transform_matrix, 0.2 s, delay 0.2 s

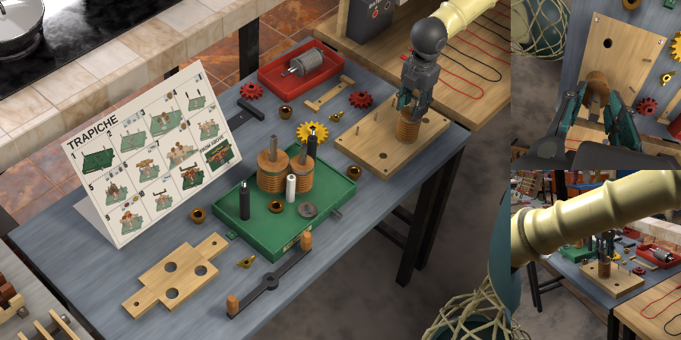R 530 -193 123, 0 0 -100, 99 -14 0, 42. Base. Camera 43 1128 1407, 40 -52 -75, -80 -61 0
matrix: 0.139 0.990 0.003 0.530 0.990 -0.139 0.000 -0.193 0.001 0.003 -1.000 0.123; gripper: 0.042
base: 0.000 0.000 0.000

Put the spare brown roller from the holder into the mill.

matrix: 0.138 0.990 0.003 0.529 0.990 -0.138 0.001 -0.193 0.001 0.003 -1.000 0.123; gripper: 0.002
